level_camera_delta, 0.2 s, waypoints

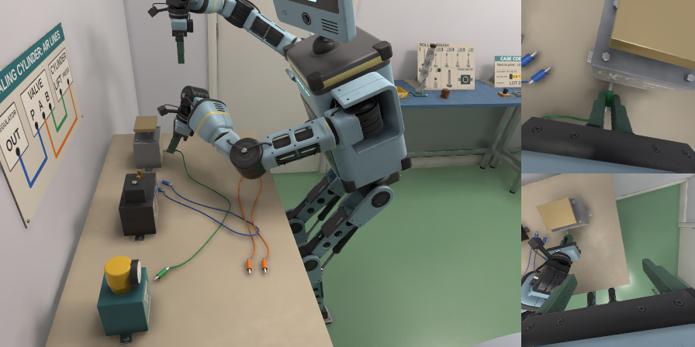R -253 375 1271, 0 100 1, -17 -1 98, 110. L -273 656 1105, -42 91 -6, -18 -1 98, 11. Base. Camera 715, 3 56 83, 100 -6 0

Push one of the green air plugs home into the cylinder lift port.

R500500500 L493500498500500500489
